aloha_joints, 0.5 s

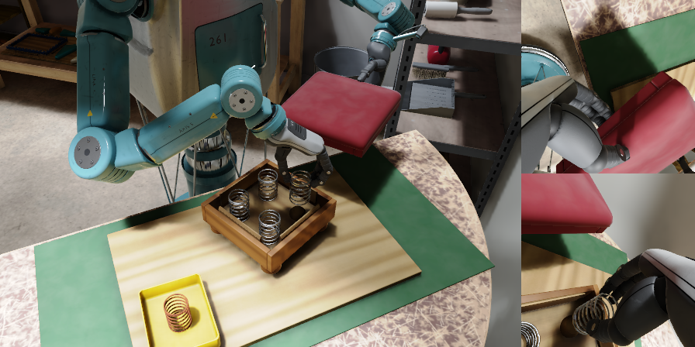R joints 45 34 -36 119 49 -84 10, 483 -131 897, 0 0 -100, 74 67 0, 33, tips 15 23 124, 21 70 125, 4 72 125. L joints 5 59 -8 123 101 -61 123, 391 175 921, 18 -98 4, -1 4 100, 35, tips 15 -23 124, 20 -73 125, 4 -74 125. Torso joints 264. Base. Camera 892 -621 1475, -54 51 -67, 69 72 -1
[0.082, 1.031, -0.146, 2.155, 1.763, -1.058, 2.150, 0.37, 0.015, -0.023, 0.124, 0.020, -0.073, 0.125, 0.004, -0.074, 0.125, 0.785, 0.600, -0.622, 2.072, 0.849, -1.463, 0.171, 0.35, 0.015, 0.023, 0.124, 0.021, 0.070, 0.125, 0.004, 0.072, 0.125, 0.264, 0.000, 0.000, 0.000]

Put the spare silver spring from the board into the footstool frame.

[0.078, 1.028, -0.142, 2.153, 1.770, -1.056, 2.142, 0.21, 0.019, -0.061, 0.108, 0.020, -0.048, 0.117, 0.005, -0.063, 0.122, 0.718, 0.607, -0.641, 2.041, 0.803, -1.380, 0.139, 0.19, 0.016, 0.038, 0.121, 0.021, 0.061, 0.123, 0.005, 0.066, 0.124, 0.264, 0.000, 0.000, 0.000]
